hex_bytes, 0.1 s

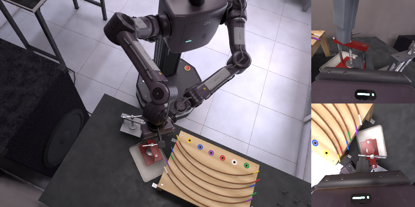R 74 927 274, 12 98 -17, -96 7 -28, 0. L 32 991 293, -69 18 -70, -72 0 70, 10. Camera 1074, 6 90 43, 100 -7 0

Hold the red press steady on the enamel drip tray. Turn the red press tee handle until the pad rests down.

8A585181D800800800FFF7FF7F97FF800800800FFF
